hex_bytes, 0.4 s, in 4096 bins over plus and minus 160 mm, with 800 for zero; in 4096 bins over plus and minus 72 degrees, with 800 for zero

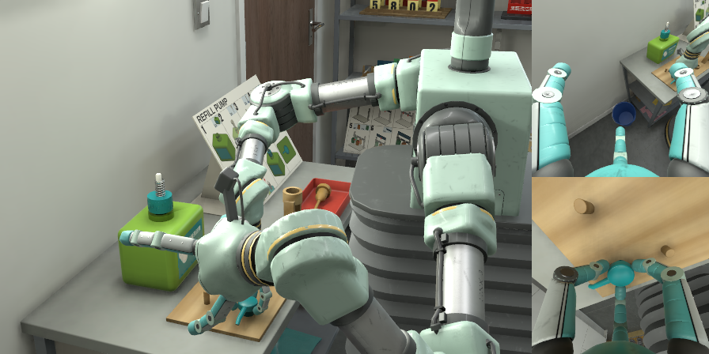R -48 777 1180, 0 100 0, 98 0 20, 40, tips 0 -27 146, 24 14 147, -25 15 146. L -105 441 761, -60 42 68, 61 -31 73, 142, tips 0 82 147, 71 -41 147, -71 -41 147. Base. Camera 813, -1 40 92, 100 1 0

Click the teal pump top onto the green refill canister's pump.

7FA8027B7800800800C348008048037F07F780080180180E800800800800800800000800800800800800800800800800800800800
